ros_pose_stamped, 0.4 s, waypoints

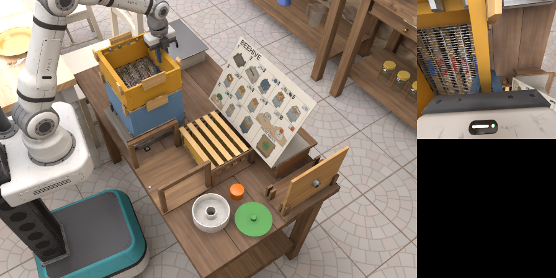R 551 168 299, 0 0 -100, 99 14 0, 18. Base. Camera 226 -966 1288, 25 56 -79, 91 -42 0
pose: {position: {x: 0.5506, y: 0.1676, z: 0.2985}, orientation: {x: -0.654, y: -0.756, z: 0.002, w: 0.002}}
gripper: {position: 0.0180}
base: {forward: 0.0000, left: 0.0000, turn_left: 0.000}

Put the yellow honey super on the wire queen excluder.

pose: {position: {x: 0.5497, y: 0.1675, z: 0.2943}, orientation: {x: -0.655, y: -0.756, z: 0.012, w: 0.009}}
gripper: {position: 0.0089}
base: {forward: 0.0001, left: 0.0000, turn_left: 0.000}
